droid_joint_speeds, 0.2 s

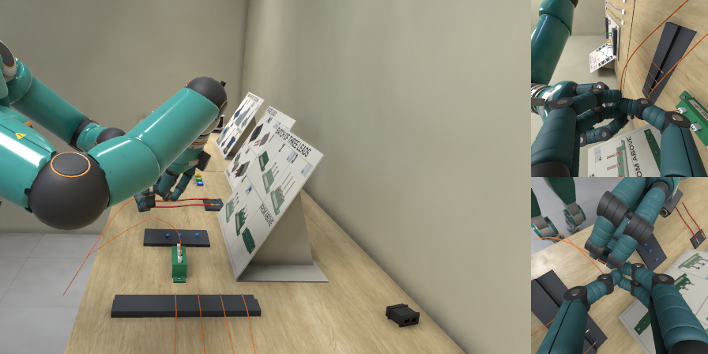R joints 71 43 -37 99 96 -90 2, 448 -36 168, -20 52 -83, 52 77 37, 0, tips 0 -5 144, 12 5 146, -12 4 145. L joints 48 51 -51 128 35 -24 16, 418 -44 165, 39 -89 -24, -1 26 -97, 0, tips 0 8 130, 12 -5 131, -12 -5 131. Torso joints 451. Base. Camera 421 -1020 435, 21 95 -22, 98 -19 9

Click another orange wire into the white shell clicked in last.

[0.00, 0.00, 0.00, 0.00, 0.00, 0.00, 0.00, 1.00, 0.000, 0.000, 0.000, 0.000, 0.000, 0.000, 0.000, 0.000, 0.000, 0.00, 0.00, 0.00, 0.00, 0.00, 0.00, 0.00, 1.00, 0.000, -0.006, -0.002, 0.000, 0.006, -0.002, 0.000, 0.005, -0.003, 0.000, 0.000, 0.000, 0.00]
